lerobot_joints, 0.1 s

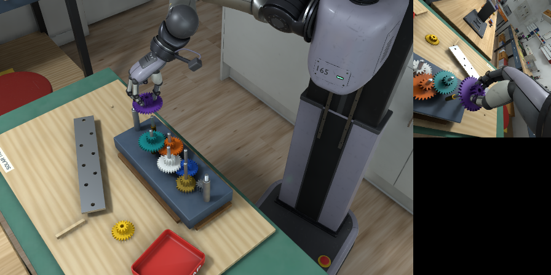R joints 153 97 38 133 -122 -89 67, 410 -321 1049, 0 -1 -100, 86 -51 1, 18, tips 13 24 104, 21 54 105, 5 55 105, -8 34 51. Torso joints 815. Base. Camera 928 239 1730, -54 -40 -74, -60 80 1
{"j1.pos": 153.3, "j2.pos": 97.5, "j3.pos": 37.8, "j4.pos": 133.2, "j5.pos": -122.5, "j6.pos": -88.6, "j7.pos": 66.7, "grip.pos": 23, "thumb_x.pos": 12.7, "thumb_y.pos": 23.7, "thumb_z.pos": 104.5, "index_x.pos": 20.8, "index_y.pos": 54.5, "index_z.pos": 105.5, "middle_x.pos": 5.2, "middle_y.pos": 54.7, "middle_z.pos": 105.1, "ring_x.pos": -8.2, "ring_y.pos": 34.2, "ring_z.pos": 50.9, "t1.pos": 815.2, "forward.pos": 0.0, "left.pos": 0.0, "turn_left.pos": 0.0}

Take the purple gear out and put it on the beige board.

{"j1.pos": 152.7, "j2.pos": 104.9, "j3.pos": 44.9, "j4.pos": 125.9, "j5.pos": -122.7, "j6.pos": -90.7, "j7.pos": 53.8, "grip.pos": 4, "thumb_x.pos": 13.8, "thumb_y.pos": 37.4, "thumb_z.pos": 100.9, "index_x.pos": 18.3, "index_y.pos": 46.4, "index_z.pos": 103.6, "middle_x.pos": 5.2, "middle_y.pos": 47.4, "middle_z.pos": 102.5, "ring_x.pos": -8.2, "ring_y.pos": 34.2, "ring_z.pos": 48.9, "t1.pos": 815.6, "forward.pos": -0.1, "left.pos": 0.0, "turn_left.pos": 0.0}
